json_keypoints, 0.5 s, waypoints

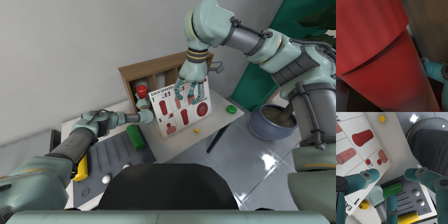R 457 -85 1145, -1 1 -100, -90 44 1, 44, tips 0 -30 146, 26 15 147, -26 15 146. L 755 199 896, 95 29 -9, 29 -96 1, 42, tips 0 36 146, 20 -15 144, -23 -15 145. Base. Head 0 48. Camera 106 0 1444, 66 0 -75, 0 -100 0
{"right": {"points": [457.7, -86.0, 1264.6, 485.5, -98.6, 1144.2, 428.0, -70.6, 1145.0], "thumb": [0.0, -29.8, 146.4], "index": [26.1, 14.8, 146.6], "middle": [-26.2, 15.0, 146.4]}, "left": {"points": [641.0, 164.0, 906.3, 764.5, 169.2, 896.0, 746.1, 228.9, 895.1], "thumb": [0.0, 35.8, 145.8], "index": [20.2, -14.6, 143.7], "middle": [-22.5, -14.9, 144.5]}, "base": [0.0, 0.0, 0.000], "head": [0.000, 0.838]}

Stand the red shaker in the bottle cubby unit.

{"right": {"points": [457.6, -85.9, 1264.7, 485.5, -98.5, 1144.3, 427.8, -70.4, 1145.1], "thumb": [0.0, -29.9, 146.4], "index": [26.1, 14.4, 146.5], "middle": [-26.1, 14.8, 146.4]}, "left": {"points": [654.4, 174.2, 897.4, 775.6, 186.6, 885.9, 761.6, 232.0, 885.3], "thumb": [0.0, 29.4, 144.6], "index": [19.1, -12.1, 143.2], "middle": [-20.1, -10.5, 143.5]}, "head": [0.002, 0.838]}
